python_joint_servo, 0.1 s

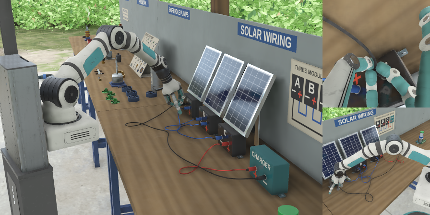R joints -25 56 67 -26 41 59, 776 258 46, 41 -12 -90, 87 -25 43, 6, tips 0 -13 145, 97 -31 141, 11 -3 138, -8 -4 136, -98 -32 140. Torso joints 679. Base. Camera -402 -1512 719, 49 82 -31, 85 -52 -3
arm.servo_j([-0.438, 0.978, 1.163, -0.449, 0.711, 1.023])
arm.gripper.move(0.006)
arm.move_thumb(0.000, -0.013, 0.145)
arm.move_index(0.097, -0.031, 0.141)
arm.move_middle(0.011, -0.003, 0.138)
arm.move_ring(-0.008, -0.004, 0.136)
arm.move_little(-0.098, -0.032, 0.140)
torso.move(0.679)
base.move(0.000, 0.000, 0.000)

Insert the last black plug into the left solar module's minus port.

arm.servo_j([-0.451, 0.945, 1.222, -0.469, 0.692, 1.060])
arm.gripper.move(0.036)
arm.move_thumb(0.000, -0.028, 0.146)
arm.move_index(0.110, -0.036, 0.132)
arm.move_middle(0.019, 0.021, 0.147)
arm.move_ring(-0.019, 0.021, 0.147)
arm.move_little(-0.112, -0.036, 0.129)
base.move(0.000, 0.000, -0.001)
